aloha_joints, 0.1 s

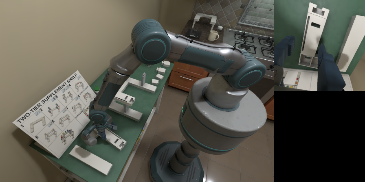R joints -36 65 88 0 27 43, 513 345 66, 0 0 -100, 12 99 0, 68. Torso joints 434. Base. Camera 205 615 844, 29 -63 -72, -89 -45 4
[-0.621, 1.141, 1.533, -0.004, 0.465, 0.744, 0.76, 0.434, 0.000, 0.000, 0.000]

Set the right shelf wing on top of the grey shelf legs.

[-0.621, 1.150, 1.531, 0.002, 0.452, 0.739, 0.76, 0.434, 0.000, 0.000, 0.000]
